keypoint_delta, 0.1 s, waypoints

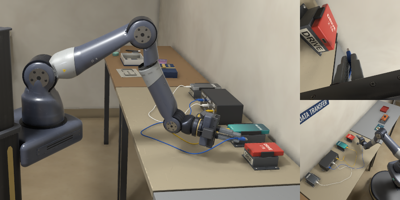R 324 589 1422, 94 10 -32, 12 -99 2, 8. Base. Camera 696, 1 31 95, 100 -5 0

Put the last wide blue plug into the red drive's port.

R500530510501492500499508499 B500500500
